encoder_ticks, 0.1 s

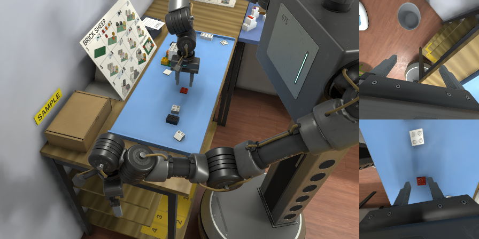R joints 90 51 -123 132 -64 -22 -85, 340 -326 83, 0 0 -100, 94 -33 0, 45. L joints 42 -9 0 69 -17 -113 21, 638 162 112, 0 0 -100, 0 -100 0, 110. Torso joints 804. Base. Camera 562 614 927, -14 -65 -75, -98 18 3
3066,2629,645,3553,1324,1797,1086,45,2529,1951,2051,2836,1854,765,2292,110,804,0,0,2048

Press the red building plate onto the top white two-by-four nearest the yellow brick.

3029,2672,634,3517,1356,1769,1070,45,2529,1952,2051,2830,1854,772,2292,110,807,0,0,2048
